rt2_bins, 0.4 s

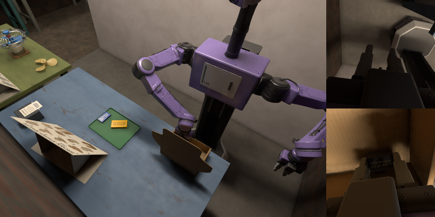R 355 -45 36, 0 -1 -100, 1 -100 1, 46. L 291 439 173, 0 0 -100, 0 -100 0, 30. Base. Camera 895 175 1017, -53 -36 -77, -58 81 2

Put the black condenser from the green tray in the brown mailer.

0 128 128 122 129 128 128 96 128 128 128 128 128 128 173 128 128 128
